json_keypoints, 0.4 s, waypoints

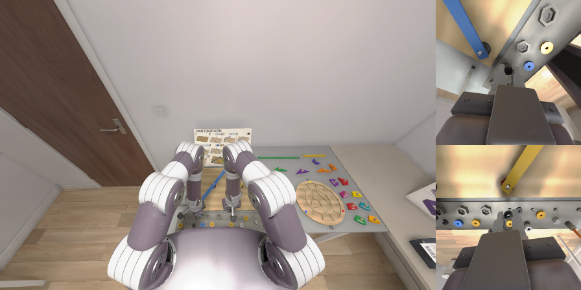R 313 -79 72, 0 1 -100, 18 -98 -1, 18. L 299 109 55, 1 1 -100, -91 -40 -1, 18. Base. Camera 22 -2 955, 67 -1 -74, -2 -100 0
{"right": {"points": [313.4, -79.2, 192.2, 309.9, -59.7, 72.3, 316.8, -97.4, 72.1]}, "left": {"points": [298.7, 108.1, 174.9, 281.8, 101.0, 54.7, 316.8, 116.5, 55.0]}, "base": [0.0, 0.0, 0.000]}

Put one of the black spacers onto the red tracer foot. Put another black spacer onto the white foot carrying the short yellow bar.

{"right": {"points": [443.5, -147.4, 198.7, 442.4, -137.1, 78.7, 446.0, -156.8, 78.7]}, "left": {"points": [350.5, -24.1, 195.8, 341.8, -28.2, 75.8, 360.1, -20.2, 75.9]}, "base": [-0.1, 0.1, 0.000]}
